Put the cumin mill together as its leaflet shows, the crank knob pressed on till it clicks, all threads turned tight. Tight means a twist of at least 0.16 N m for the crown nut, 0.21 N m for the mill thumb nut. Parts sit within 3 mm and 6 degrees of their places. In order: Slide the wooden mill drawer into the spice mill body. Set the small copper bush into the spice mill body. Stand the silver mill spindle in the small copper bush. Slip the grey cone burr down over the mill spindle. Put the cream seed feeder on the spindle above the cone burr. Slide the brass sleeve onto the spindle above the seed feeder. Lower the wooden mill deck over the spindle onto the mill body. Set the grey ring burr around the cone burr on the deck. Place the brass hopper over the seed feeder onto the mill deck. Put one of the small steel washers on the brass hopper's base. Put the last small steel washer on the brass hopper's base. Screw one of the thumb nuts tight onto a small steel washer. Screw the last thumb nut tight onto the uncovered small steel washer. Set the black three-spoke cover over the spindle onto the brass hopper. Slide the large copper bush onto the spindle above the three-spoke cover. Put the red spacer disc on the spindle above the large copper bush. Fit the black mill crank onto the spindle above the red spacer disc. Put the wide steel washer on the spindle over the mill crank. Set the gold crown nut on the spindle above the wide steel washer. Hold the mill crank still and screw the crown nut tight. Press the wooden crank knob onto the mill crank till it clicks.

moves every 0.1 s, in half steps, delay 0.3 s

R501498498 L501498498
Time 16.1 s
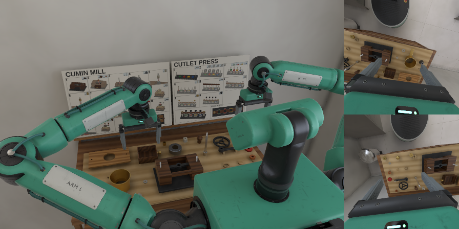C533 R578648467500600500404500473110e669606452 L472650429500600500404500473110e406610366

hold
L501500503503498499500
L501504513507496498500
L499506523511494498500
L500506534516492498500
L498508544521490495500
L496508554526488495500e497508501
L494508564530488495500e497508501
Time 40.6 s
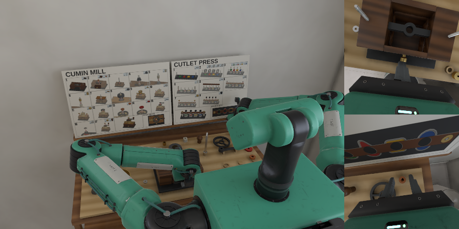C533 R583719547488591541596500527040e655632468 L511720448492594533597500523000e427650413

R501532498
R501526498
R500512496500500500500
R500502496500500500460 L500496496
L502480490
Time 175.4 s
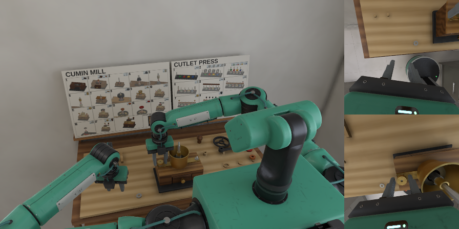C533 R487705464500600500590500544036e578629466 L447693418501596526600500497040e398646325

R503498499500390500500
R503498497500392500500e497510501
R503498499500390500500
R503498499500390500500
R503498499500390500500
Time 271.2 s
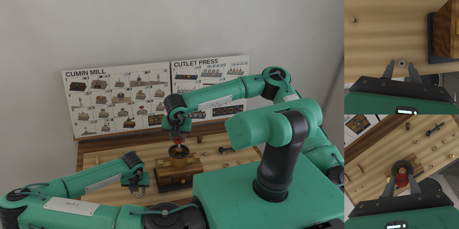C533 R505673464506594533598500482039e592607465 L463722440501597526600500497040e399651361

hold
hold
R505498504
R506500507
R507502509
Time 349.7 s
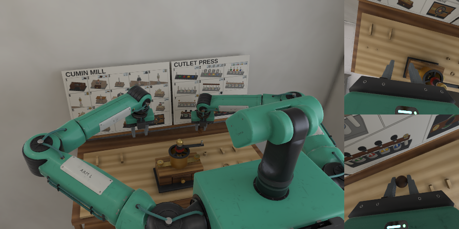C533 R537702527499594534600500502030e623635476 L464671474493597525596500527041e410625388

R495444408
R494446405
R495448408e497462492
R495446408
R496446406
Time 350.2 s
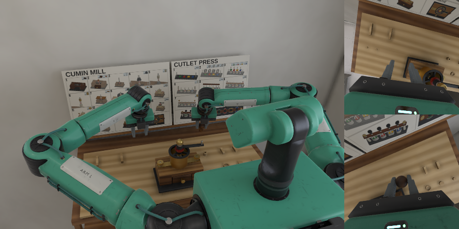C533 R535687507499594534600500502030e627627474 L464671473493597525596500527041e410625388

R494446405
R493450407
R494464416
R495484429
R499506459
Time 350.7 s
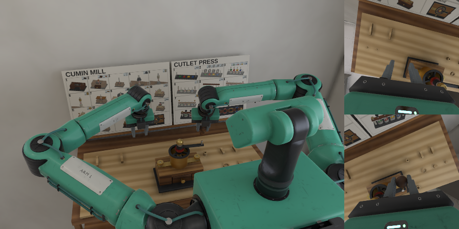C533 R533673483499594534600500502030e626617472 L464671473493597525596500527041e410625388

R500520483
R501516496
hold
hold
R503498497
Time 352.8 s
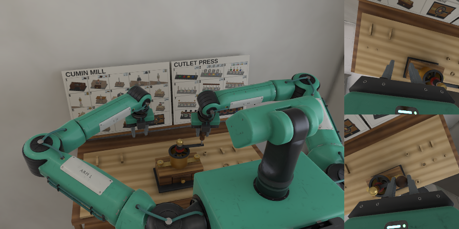C533 R532675476500594534600500502030e624616472 L464671474493597525596500527041e410625388

R503506499
hold
hold
hold
R503502499
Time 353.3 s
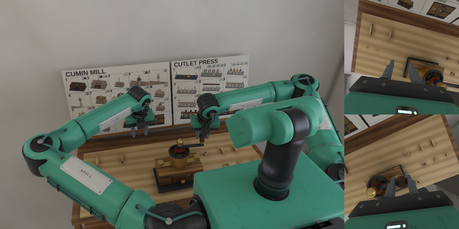C533 R532678476500594534600500502030e624617472 L464671474493597525596500527041e410625388

R503508499
R503510499
R503510499
R501510498
R501510498
R503510497
R503510497
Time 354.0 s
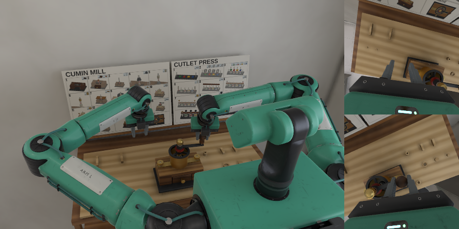C533 R532680476500594534600500502030e624618472 L464671474493597525596500527041e410625388

R503512499
R503516499 L503498499
R501518498
R501520498
R500522500
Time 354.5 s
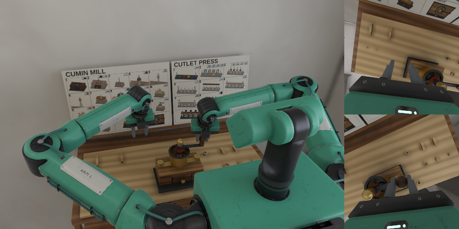C533 R532682476499594534600500501030e624619473 L464671473493596525596500527041e410625388

R500524500
R499526497
R499528497
hold
hold
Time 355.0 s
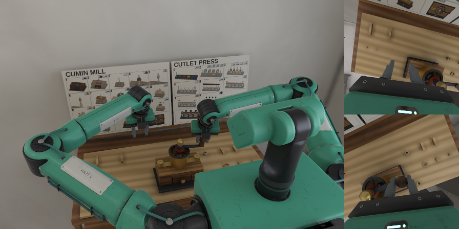C533 R533684476500594535600500501031e623620473 L465671473493596525596500527041e410625388

hold
R495508496 L496490481
R491500496 L491482462500500500539
R489492496 L483478438
R488486493 L480478419
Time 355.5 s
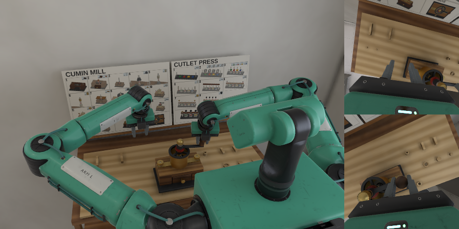C533 R533685476499594535600500501030e623621473 L465671473493597525596500527041e410625387

R490482494 L477476410
R491480495 L476476407
L478476408
R497492497500500504513 L479476410
L483480418
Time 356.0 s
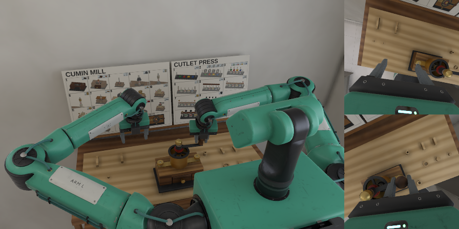C533 R531683476501594534600498502030e621619473 L460666457493596526596500528080e404625374

L486484432e491504441
L490492453
R503496499 L497498475
R502482494 L502502490
R505466487
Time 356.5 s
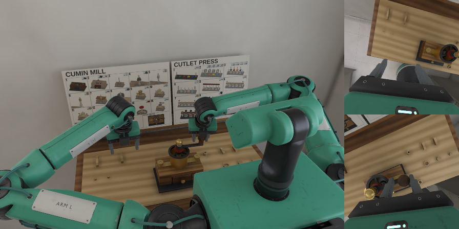C533 R530681475500594534600500502043e621619473 L454661435493596526596499527080e399628353

R514458482e510472491
R529456481
R556462477496500499500 L503496497
R583470474494500500537
R596474473
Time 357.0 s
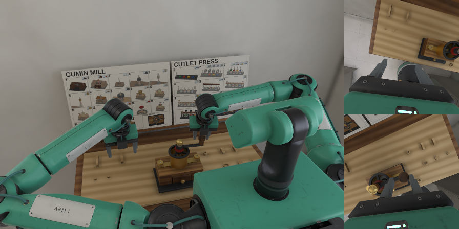C533 R532674473499594534600500502043e624614471 L454662432493597525596500527080e398629350

R597472471496500500500
R595472470494500498500
R593474472494500498500
R585476475494500500500e581502467
R573480479e572500468
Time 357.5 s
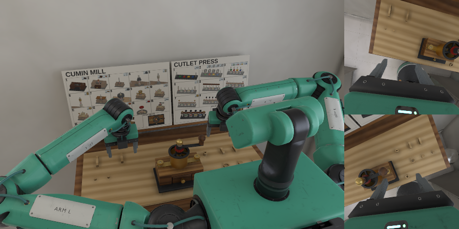C533 R553666466499595530600501502080e647613466 L454661432493597525596500527080e398629350

R551490485496502499500
R530498490
R513500494
hold
hold
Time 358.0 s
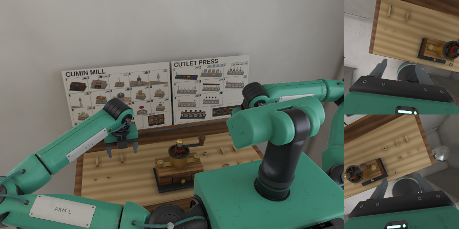C533 R570662461499596527600501501080e662613460 L454661432493596525596500527080e398629350

hold
R503500499
hold
hold
hold
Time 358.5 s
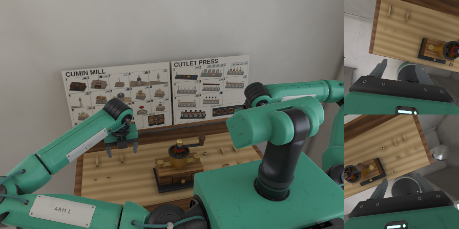C533 R572662460500596526600500501080e664613459 L454661432493597525596500527080e398629350

hold
hold
hold
hold
hold
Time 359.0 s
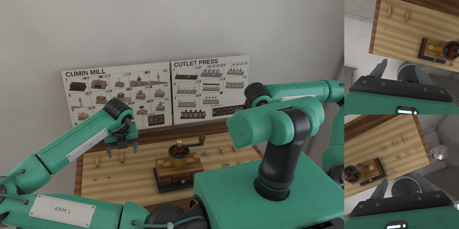C533 R572662461500596526600500501080e664613459 L454661432493597525596500527080e398629350

done
